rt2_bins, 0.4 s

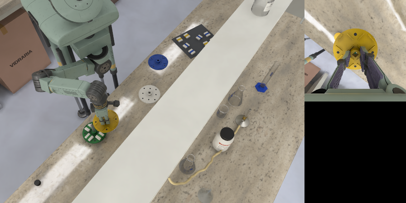R 581 -183 1060, 1 0 -100, 88 -48 0, 26. Base. Camera 1183 -384 2219, -40 33 -86, 62 79 2

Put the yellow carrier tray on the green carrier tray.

0 103 86 123 127 129 126 207 128 128 128
